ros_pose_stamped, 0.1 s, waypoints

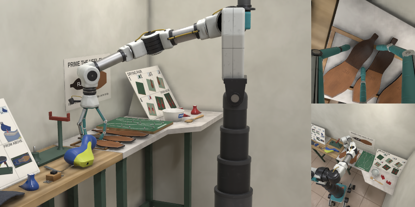R 649 -49 17, 4 -3 -100, -34 -94 1, 79, tips 0 -46 200, 39 24 199, -40 23 200. Base. Camera -24 1996 543, 18 -97 -17, -98 -18 -1
pose: {position: {x: 0.6493, y: -0.0492, z: 0.0170}, orientation: {x: 0.985, y: -0.173, z: 0.020, w: 0.010}}
gripper: {position: 0.0794}
thumb: {thumb_x: 0.0000, thumb_y: -0.0461, thumb_z: 0.1999}
index: {index_x: 0.0394, index_y: 0.0238, index_z: 0.1990}
middle: {middle_x: -0.0400, middle_y: 0.0231, middle_z: 0.1999}
base: {forward: 0.0000, left: 0.0000, turn_left: 0.000}

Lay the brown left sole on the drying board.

pose: {position: {x: 0.6490, y: -0.0481, z: 0.0177}, orientation: {x: 0.984, y: -0.176, z: 0.018, w: 0.002}}
gripper: {position: 0.0799}
thumb: {thumb_x: 0.0000, thumb_y: -0.0463, thumb_z: 0.1999}
index: {index_x: 0.0403, index_y: 0.0233, index_z: 0.1998}
middle: {middle_x: -0.0403, middle_y: 0.0232, middle_z: 0.1999}
base: {forward: 0.0000, left: -0.0003, turn_left: 0.000}
